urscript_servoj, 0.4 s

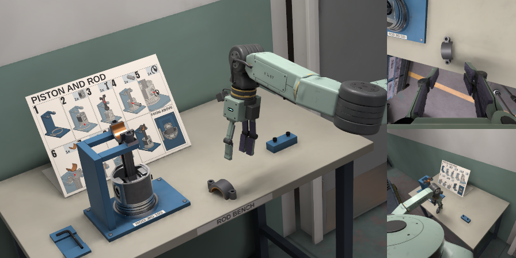R joints -85 104 84 112 87 91 -14, 646 252 889, 9 18 -98, -24 -95 -20, 56. Torso joints 611. Base. Camera -101 1444 1711, 52 -71 -47, -83 -54 -11
servoj([-1.4865, 1.8112, 1.4648, 1.9589, 1.5151, 1.5831, -0.2358])
rq_move(136)
set_torso([0.611])
set_base([0.000, 0.000, 0.0000])

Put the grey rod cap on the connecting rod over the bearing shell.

servoj([-1.5238, 1.7069, 1.5124, 1.9528, 1.4335, 1.5754, 0.0500])
set_torso([0.609])
